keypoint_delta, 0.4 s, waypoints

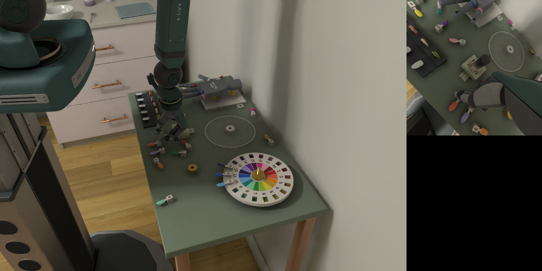R -139 682 795, -56 80 -22, 74 60 30, 0, tips 55 40 119, 21 47 121, 6 33 82. Base. Camera 1517, -1 64 77, 100 2 0

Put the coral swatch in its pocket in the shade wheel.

R500502500500499501500499501t499506498i499500500m500500500
